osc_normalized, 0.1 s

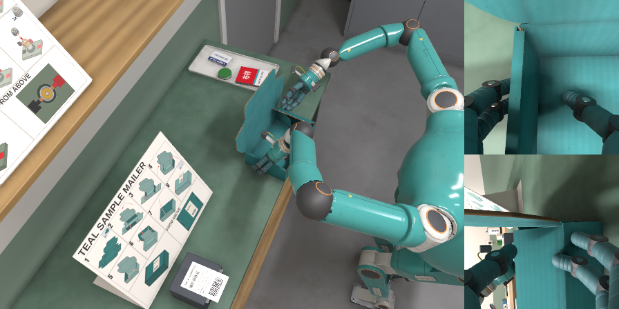R 598 -127 96, 40 82 -40, -4 -43 -90, 49, tips 0 -36 146, 12 41 147, -12 19 141. L 599 95 25, 50 8 -86, -13 -98 -17, 48, tips 0 33 145, 12 -33 147, -12 -33 147. Base. Camera 338 827 1199, 26 -51 -82, -91 -41 -4

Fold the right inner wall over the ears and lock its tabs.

[0.003, 0.017, -0.008, -0.117, -0.008, -0.030, -0.04, 0.000, 0.000, 0.000, 0.000, 0.000, 0.000, 0.000, 0.020, -0.006, 0.000, 0.000, 0.000, 0.000, 0.000, 0.000, 0.08, 0.000, 0.000, 0.000, 0.000, 0.000, 0.000, 0.000, 0.000, 0.000, 0.000, 0.000, 0.000]
